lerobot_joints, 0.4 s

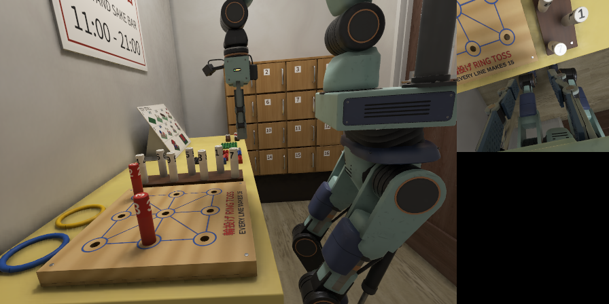R joints -9 11 4 140 -2 29 8, 320 65 161, -1 -1 -100, 13 -99 0, 56. Torso joints 382. Base. Camera 232 685 255, 20 -95 -24, -98 -19 -8
{"j1.pos": -8.9, "j2.pos": 11.3, "j3.pos": 4.2, "j4.pos": 140.4, "j5.pos": -2.2, "j6.pos": 28.9, "j7.pos": 7.6, "grip.pos": 41, "t1.pos": 382.0, "forward.pos": 0.0, "left.pos": 0.0, "turn_left.pos": 0.0}

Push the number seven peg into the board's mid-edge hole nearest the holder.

{"j1.pos": 1.2, "j2.pos": 19.0, "j3.pos": 2.7, "j4.pos": 136.5, "j5.pos": -1.8, "j6.pos": 24.0, "j7.pos": -6.6, "grip.pos": 41, "t1.pos": 382.0, "forward.pos": -0.1, "left.pos": -0.1, "turn_left.pos": 0.0}
